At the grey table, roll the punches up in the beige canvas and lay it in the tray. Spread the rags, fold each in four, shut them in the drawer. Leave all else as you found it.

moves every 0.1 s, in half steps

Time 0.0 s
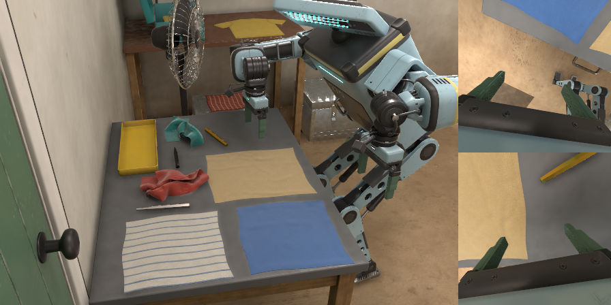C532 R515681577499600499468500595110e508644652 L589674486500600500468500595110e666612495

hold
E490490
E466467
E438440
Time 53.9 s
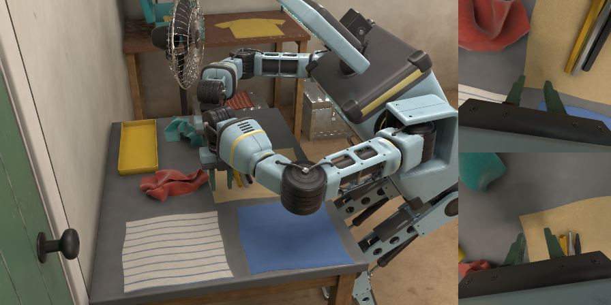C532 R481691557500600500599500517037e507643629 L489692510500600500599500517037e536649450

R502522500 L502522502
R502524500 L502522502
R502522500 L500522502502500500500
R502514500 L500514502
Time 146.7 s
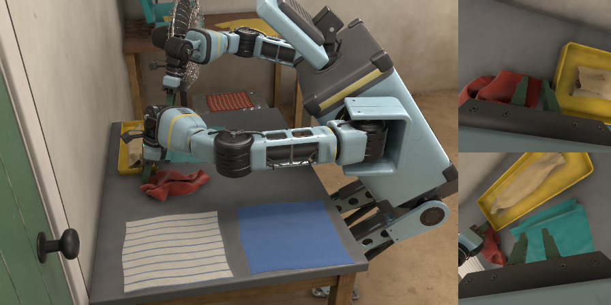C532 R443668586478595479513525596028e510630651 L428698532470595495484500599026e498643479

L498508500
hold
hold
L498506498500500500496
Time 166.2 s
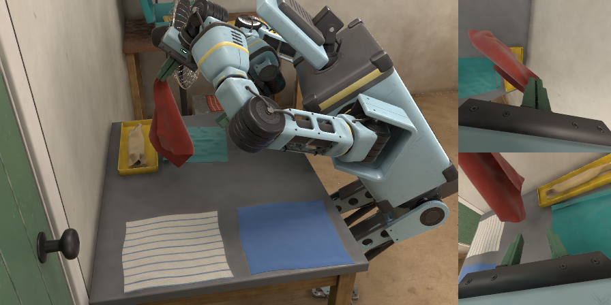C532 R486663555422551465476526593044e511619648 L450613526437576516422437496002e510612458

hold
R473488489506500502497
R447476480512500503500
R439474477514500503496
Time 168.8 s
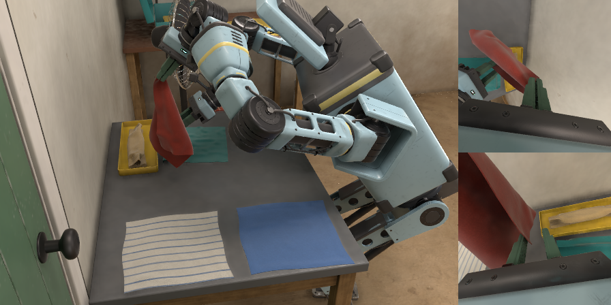C532 R452659544418553477476504597026e507616631 L450613526437576516422437496002e510612458

hold
R502500498500502500496
hold
R500500500500500500496
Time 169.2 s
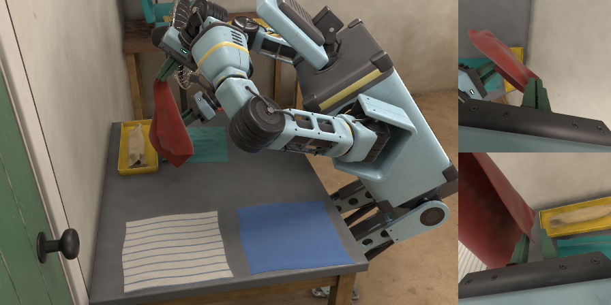C532 R452659543418553478477504597018e507616631 L450613526437576516422437496002e510612458

hold
R500500500500500500496
R500500500
R500500500500500500496
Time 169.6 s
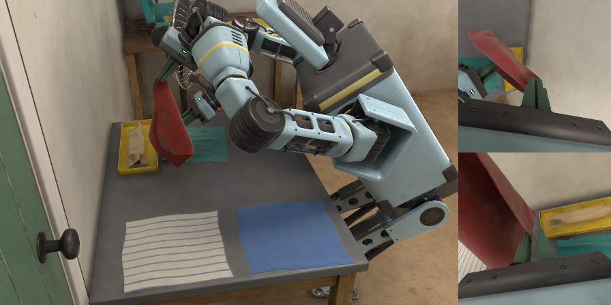C532 R452659543418553478477504597010e507616631 L450613526437576516422437496002e510612458

hold
R500500500500500500497
hold
R500500500500500500497
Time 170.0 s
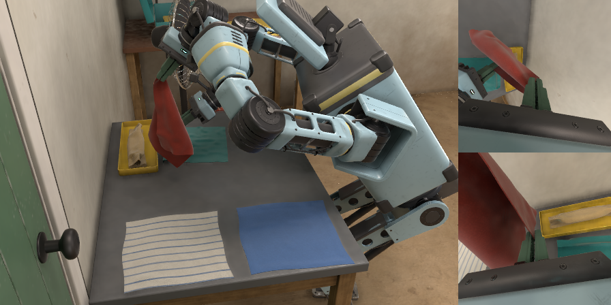C532 R452659543418553478477504597002e507616631 L450613526437576516422437496002e510612458

hold
hold
hold
hold
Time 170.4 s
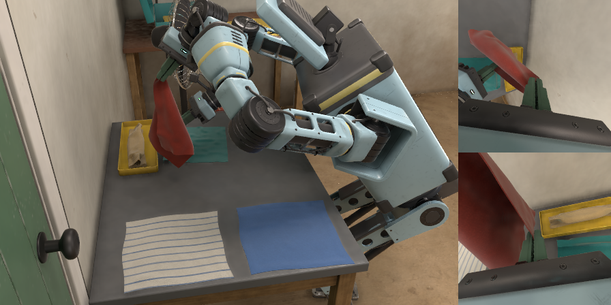C532 R452659543418553478477505597002e507616631 L450613526437576516422437496002e510612458

R500500500500500500505
hold
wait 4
R498500500
hold
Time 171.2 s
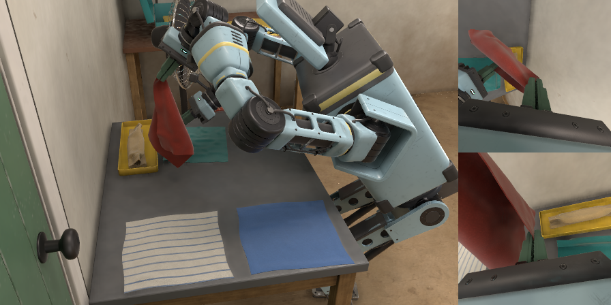C532 R451659543418553478477505597002e507616631 L450613526437576516422437496002e510612458

hold
hold
R510488502502488496500 L513508487506502496500
R520476503504476494500 L529514477510504494500
R522468503506472492500 L533516473510504494500e516518457
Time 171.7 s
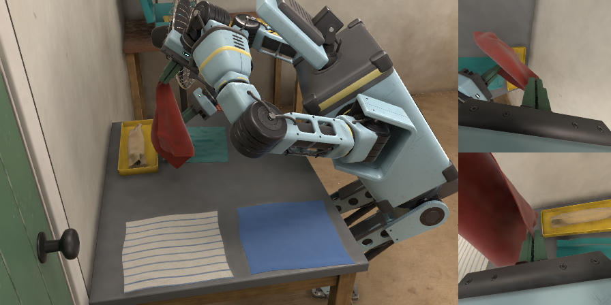C532 R453657544420555474471504596002e509614635 L452614525439577518421439495002e511615454

R524468503506470492500 L533518473510504492500e520518455
R522470505506470492500 L533518473512506491500
R522470505506472492500 L533518473512506491500
R522470503506472490500 L533520471510504492500
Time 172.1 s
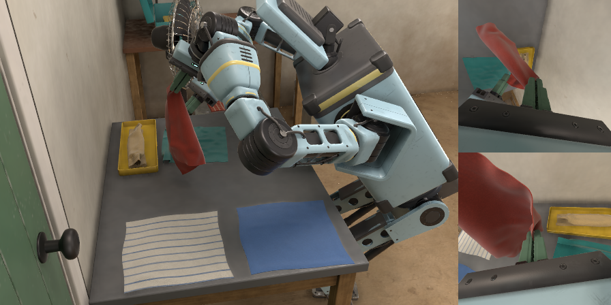C532 R459650545433561458449502586002e513610643 L460618518445578528417444493002e516619444

R522470503506472490500 L533518473510504492500
R522470505504474492500 L531518473510506492500
R522470505504472492500 L531518473510506492500
R522470503506472492500e511492518 L533518473510504492500
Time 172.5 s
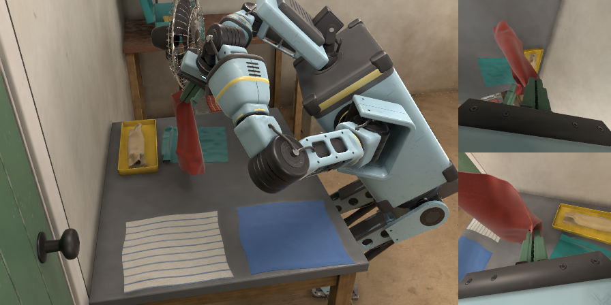C532 R464643546447567448432503573002e515608648 L468622512451579536414450492002e521625436

R522470503506472492500 L533518473510504494500
R522470503506472492500 L533516473512506493500
R522472505506472492500 L533518473512506491500
R522470505506472492500e492520502 L531518473510504492500
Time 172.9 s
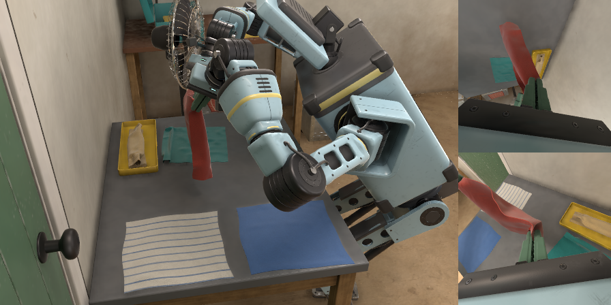C532 R469636547463572442418505558002e516609650 L475626505456578544411455492002e528630428

R522470503506472492500e488526499 L531518473510504492500
R522474503506474494500e488520493 L529516475510506492500
R522474501506474494500e475544481 L527514477510504494500
R514482501504482494500e473554481 L521510483506502496500
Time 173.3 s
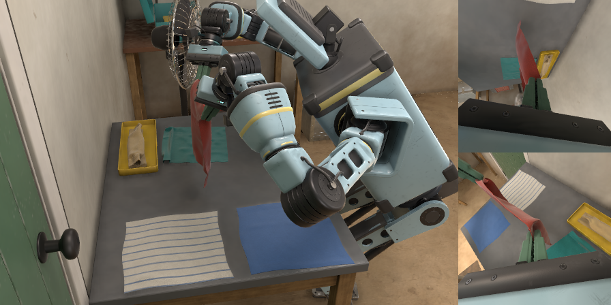C532 R474630547480576439409508540002e512615648 L482630500462577551409461491002e537634421

Re485530489 L508506492
hold
L500500500
hold
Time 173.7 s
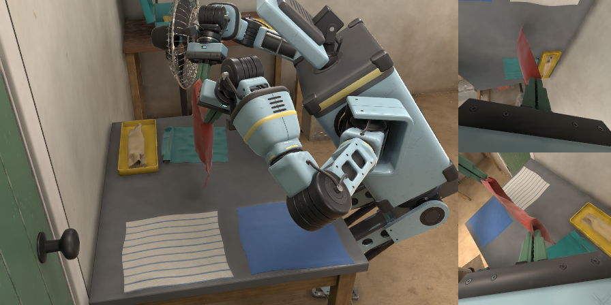C532 R474629548482577439408509537002e511619647 L483630499463577552408461492002e538635420

hold
hold
hold
hold
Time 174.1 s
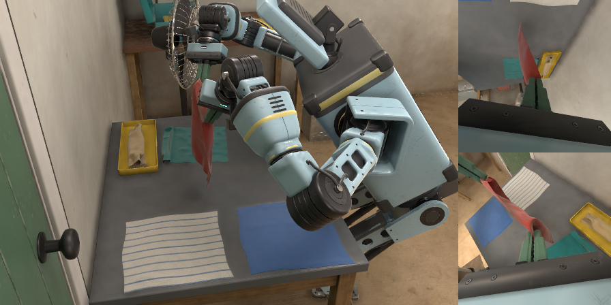C532 R474629547482577439408509538002e511619647 L483630499463577552408461492002e538635420

hold
hold
hold
hold
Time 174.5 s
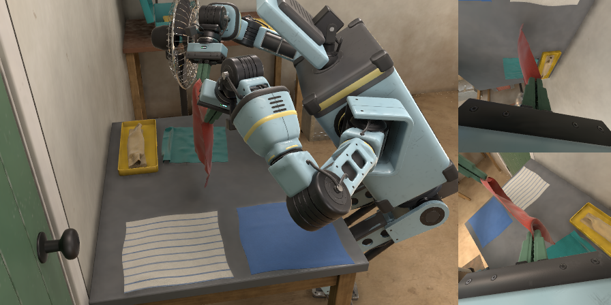C532 R474629547482577439408509538002e511619647 L483630499463577552408461492002e538635420

hold
hold
hold
R534500508502502494500 L534502502502500494500
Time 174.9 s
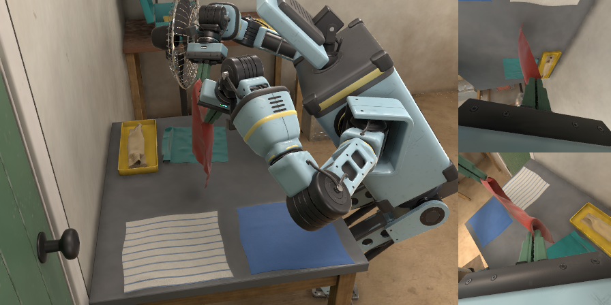C532 R474629547482577439408509538002e511619647 L483630499463577552408461492002e538635420

R567500515504504490500 L568502507501500488500
R577498519503504488500 L580500508501500486500
R569500517503504486500 L572504507503502486500
R559504513503504486500 L560506503503502486500
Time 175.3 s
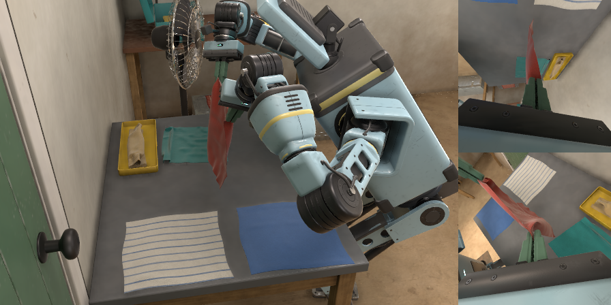C532 R488629551486579441410515540002e513618652 L496631500469579553405469491002e544634417

R553506512503504486500e511490514 L552508502501500486500
R545504512505504488500e511488512 L544508504501500486500e516494491
R534504510505504488500e506492508 L536508502501500486500
R522506507503506486500 L524510499503500486500
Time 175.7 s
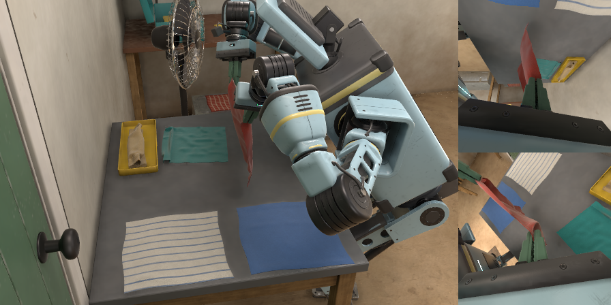C532 R499631553493583444413522544002e515616654 L508633502478581555402480491002e547634416

R512510505503506486500 L514514497501500486500
R502516504 L504520496498500490500
R494524502504502498500 L498526496496500496500
R490536502 L492536494496500498500
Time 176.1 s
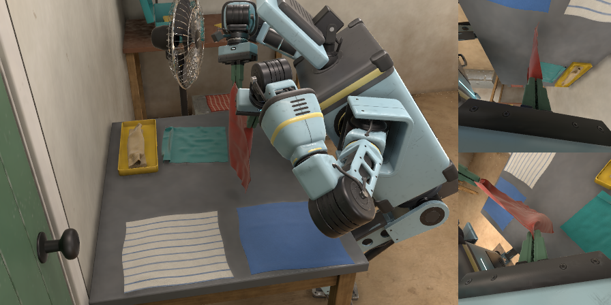C532 R501634553496584446416526547002e515617654 L510637502484582554401486491002e548635415

R488544501502500500500 L488544493496500498500
R484548501502500500500 L486548495494500498500
R480550501504502500500 L482550495
R476548501504502500500e496514500 L476548493492498498500
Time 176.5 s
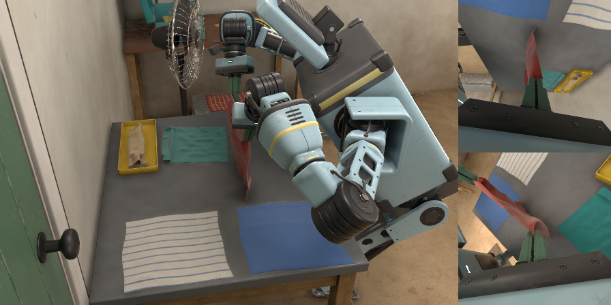C532 R498645553496585448416525548002e513622654 L507647501485584552401487491002e550638414

R470544497504502502500 L471548489488496497500
R460544498504504502500 L462548490488496495500
R452546496504504502500 L453548488490496494500
R444548494504504502500 L445550486488496495500
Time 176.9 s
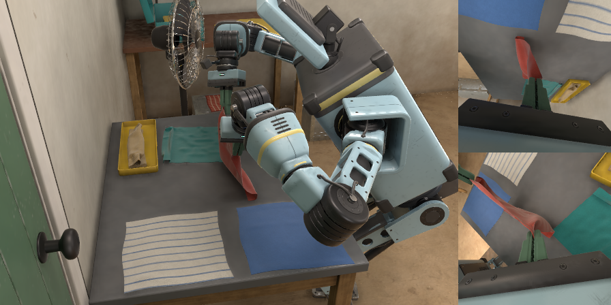C532 R490654552495587451417523550002e511626652 L499657500486588546401490490002e546640416

R440546493504504502500 L441550487488496497500
R438546493504504502500 L441548487488496497500
R440546493504504502500 L441548487488496495500
R442544495504506502500 L441546487488496495500e467508519
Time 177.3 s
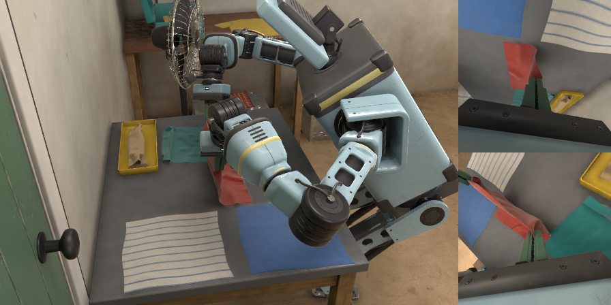C532 R478664550493588454417521552002e508631647 L487667497489592538401493488002e538644420

R442544495504506502500 L443546486488498497500
R444542494504506502500 L447544488488498497500
R448542494504508504500 L449544488488498495500
R448540494504510504500e491508472 L449542488488500495500
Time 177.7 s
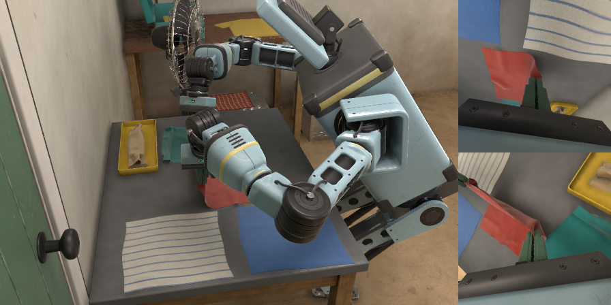C532 R466673548490590457420518557002e506635641 L475676495491595530401495487002e531646425

R446538494504510504500 L449542488488500495500
R448538494504508504500 L449540488488498495500
R452536496504510502500 L453538488488498495500
R456536496504510502500 L458538490488500495500
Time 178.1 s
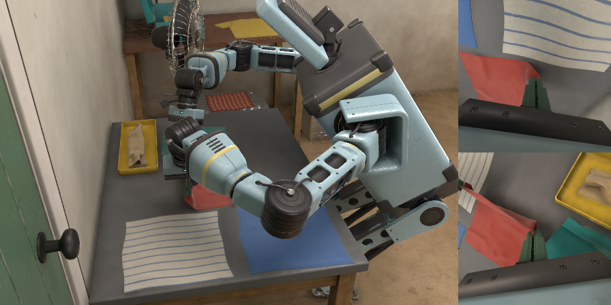C532 R456681546486591460423516562002e504637634 L464685493495597523401498487002e523648431

R460532496504510504500 L464534492488500497500
R466530498502508504500 L470532491488500497500
R472528499502506502500 L472528491490500498500e481498521
R474526499502506502500 L474528493490500498500
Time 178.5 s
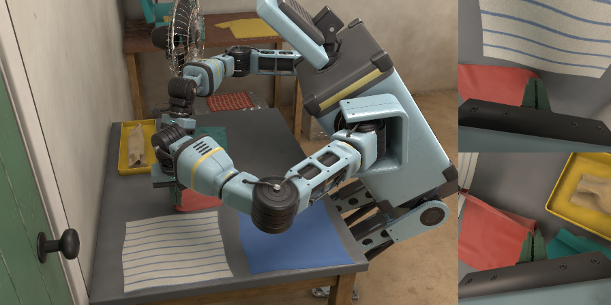C532 R449688545483591463426513566002e503640629 L457691492498599516401500487002e518649437

R476524499502506504500 L478524493492500500500
R478524499502506504500 L482524495492500498500
R482520499502506502500 L486520495492500498500
R490512502 L492514494
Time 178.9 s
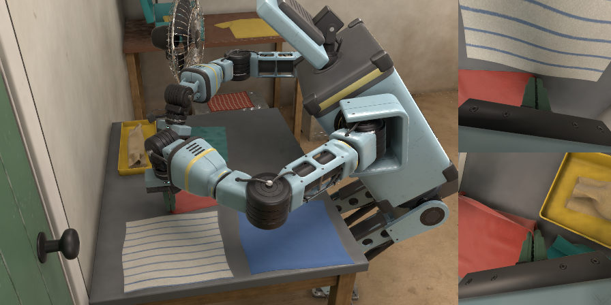C532 R444692544480591464429511569002e502642625 L453696492499599510401500487002e515650440

L498506496496500500500
L500502498
hold
R496502502
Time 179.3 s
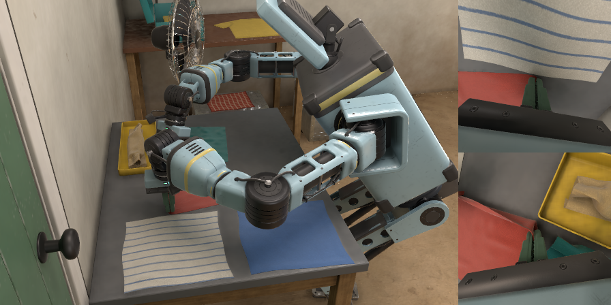C532 R444693544479591465429511570002e502643625 L453696491498600509401500487002e515650441

L498508500498500498500
R494504500 L498512500494500498500
L498512500
R494504502502502502510 L498508500494500500510
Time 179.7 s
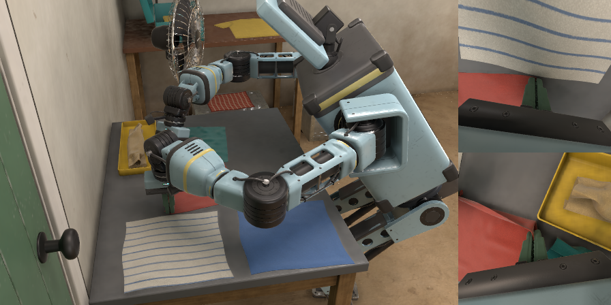C532 R444693544480591465429511570002e502643625 L453698492499600507401500487002e514650442

R496502502502502502506 L500504500496500500507
R496500500500500500506 L498502500498500500510
L496500500
R500500500500500500511 L494500498500500500514
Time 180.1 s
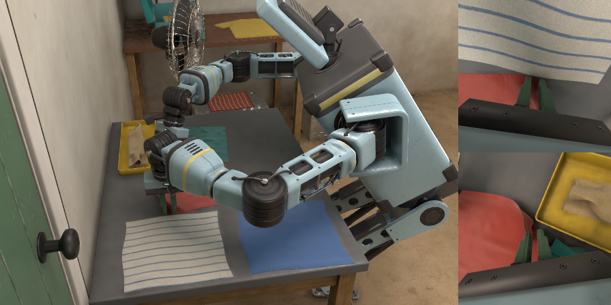C532 R443694545479591465429510570012e502643624 L452699492499600505401500487015e514650443

R500498500 L494500498
R498498500500500500507 L494500500500500500507
R498498500 L492500500
R500498502 L492500498
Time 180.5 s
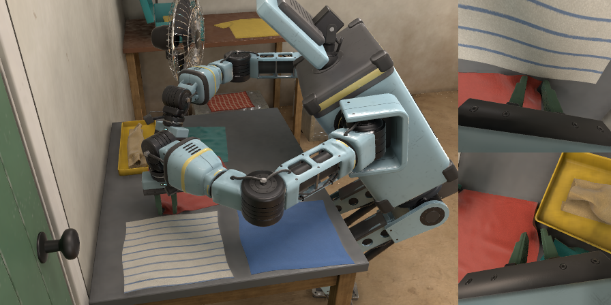C532 R443693545479591465430510570025e502643624 L451699492499600505401500487029e513650443

hold
hold
hold
R500486502 L500484500502502500500
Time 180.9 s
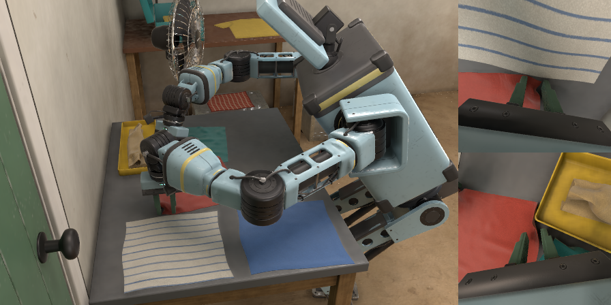C532 R443693545479591466429510570025e502643624 L450698491499600505401500487029e513650444

R502472504500502500503 L500466500504504500500
R504466506500504498500 L502460498504504500500
R506470508500504498504 L504464498502504500500
R506470510 L502466500502504502500
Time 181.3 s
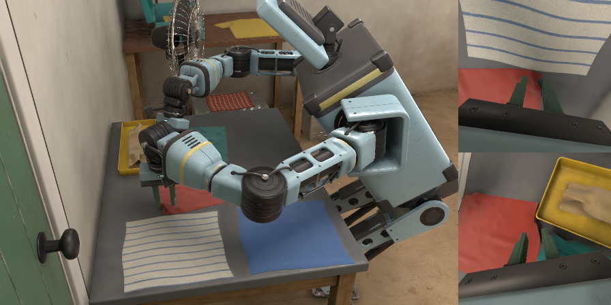C532 R444686546479591466431511572029e503639626 L451690491499600507400500490029e513648443

R507472512498504498500 L502468500504506502500
R509474514500512494500 L506470498502516504500
R509476518502518492500 L508472494500526506500e509482486
R509476526502522492500 L510472490500530506500
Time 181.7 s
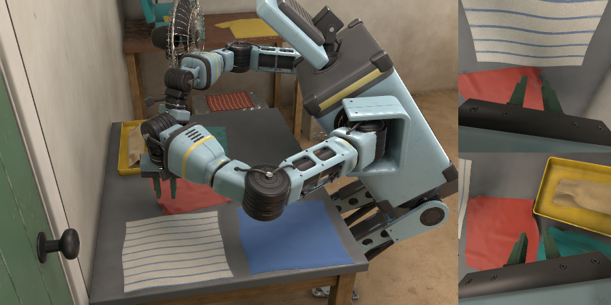C532 R446680550479592468439514578029e503636629 L452683490496600509400496504029e514645441

R511476534502524492500 L513474485502530506503
R512476540502522492503e507474528 L517474483502530508500
R512478544504522492500 L521476479500530508500
R514478549504522492500 L525476477500530508500
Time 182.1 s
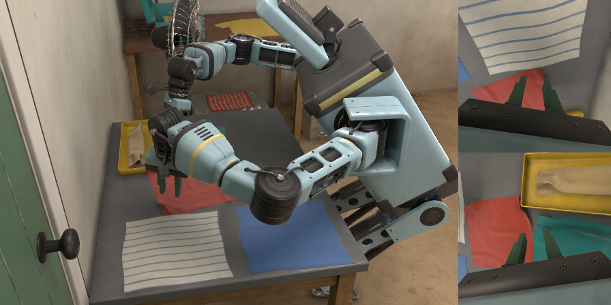C532 R448675559479594473455515588032e505631635 L456678486493599511404490528032e519643436

R516482555502522490500 L527478473502530508500
R515480561502522492500 L529480471502530506500
R517482563502522492500 L531482469500530506500
R517484569502524492500 L533482467500530508500
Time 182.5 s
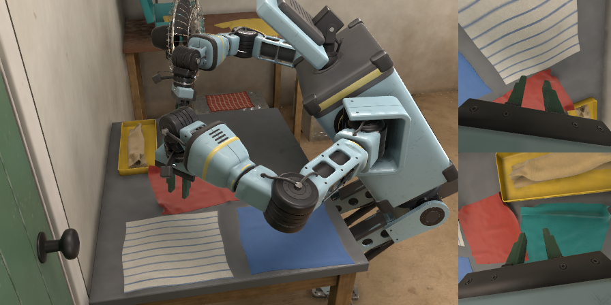C532 R452671573481596477472517594032e508628645 L463673479489598514414484549032e526642429

R517486567502522492500 L533486469500528506500
R512490542502512494500 L519492481500516504500
L506498494
hold
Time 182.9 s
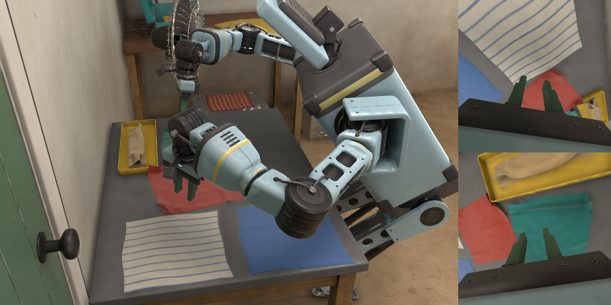C532 R454669580483596479480517597032e511627652 L466672476488598515420481557032e532642424

L500500500500500498500
L500500500
hold
R502502496500500500507 L500500500500502500500
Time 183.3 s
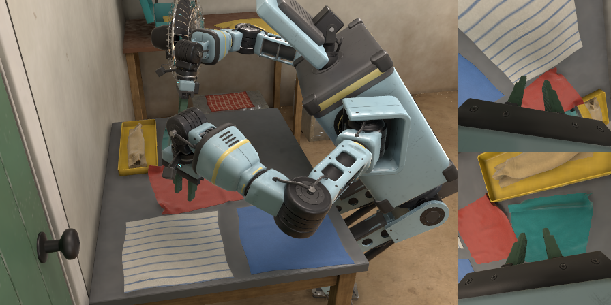C532 R454669580483596480480517597033e511627652 L466672476489598515420482557032e531642424

R517502479502500498500 L506500498500514500500
R532504463504498498506 L510500496498528502500
R540504452506496498500e491488474 L514500495496532502500
R540504454506496496506e493486472 L514500495496534502500
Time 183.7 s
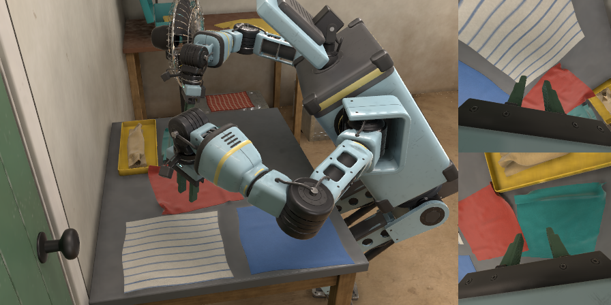C532 R461670572485597482478514597051e509626648 L469672475491598515433482572032e532642424

R540506456504498496500e493488474 L512502495498534502500
R538508456504498496506 L512502495498534502500
R536506458506496496500 L512500497496534502500
R534508460506496496506 L514502497496532502500
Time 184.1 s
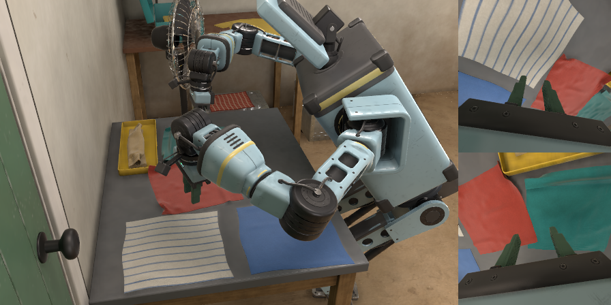C532 R469672562488598486477511597063e508624641 L471672474493599515455483588032e534642423

R532510461504498496500 L512502497496532502500
R532510463504498498506 L512502497496534502500
R530512465504496498500 L512502497498534502500
R529512467504496496506 L512502497498532502500
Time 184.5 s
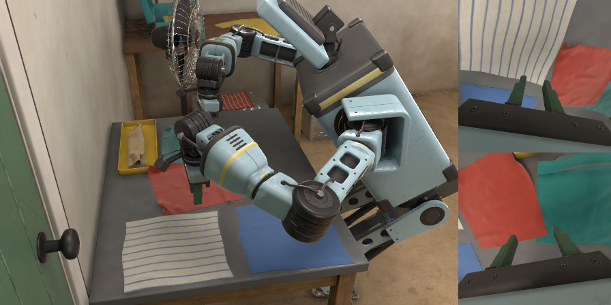C532 R476674554491599489475508596075e506623635 L474672474495599515479485597032e535643422

R527512467506498496500 L512502497496532502500
R525512469506498496506 L512502497496534502500
R525512471504496496500 L512502497496534502500e506496496
R523514473504496496506 L510502500496532502500e506494496
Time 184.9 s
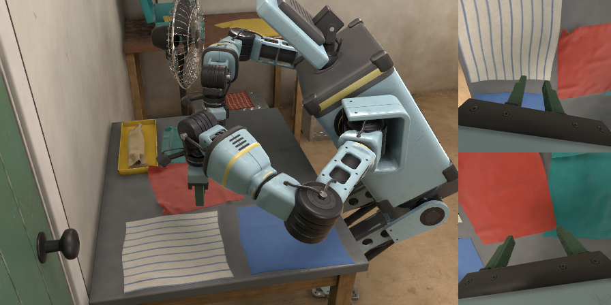C532 R482677547494600492473506596087e505624627 L477673473496599513505487599032e536643421

R521514475504496498500 L510502500496532502500
R519514475504498498506 L510502500498534500500
R517514477504498496500 L510504500498534500500
R515514479506496496506 L510504500496532502500
